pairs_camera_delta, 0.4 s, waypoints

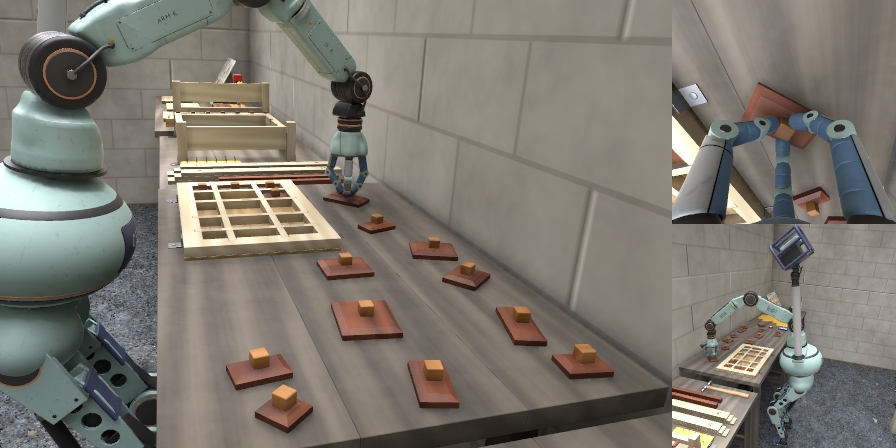R 27 -82 1388, -4 95 31, 87 18 -45, 16, tips 0 -15 143, 15 7 144, -16 7 144. Base. Camera 388, 4 -95 -32

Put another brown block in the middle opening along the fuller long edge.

position x=+0 y=-10 z=-3 grip=-16 thumb thumb_x=+0 thumb_y=+16 thumb_z=-9 index index_x=-24 index_y=-12 index_z=-17 middle middle_x=+25 middle_y=-12 middle_z=-16 | base forward=+0 left=+0 turn_left=+0.0
